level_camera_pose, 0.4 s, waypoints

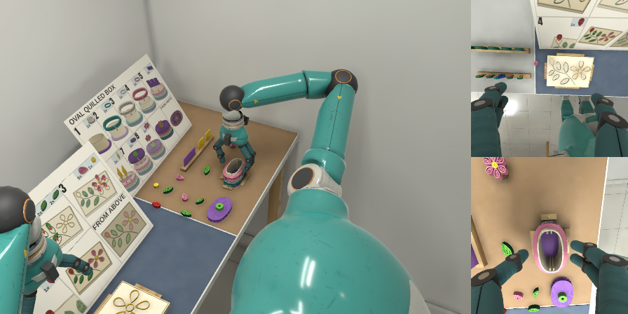R -13 854 952, 1 100 -1, 89 -1 -45, 65, tips 0 -42 146, 12 40 147, -12 40 147. L -318 655 372, 0 100 0, 45 0 89, 126, tips 0 75 145, 12 -74 147, -12 -74 147. Base. Camera 915, -1 66 75, 100 1 0
R497713488501600499589499455065t500500500i500500500m500500500 L420664343500600500545500589126t500500500i500500500m500500500 B500500500

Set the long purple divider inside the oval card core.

R482706496501600500590499456040t500512500i500488500m500488500
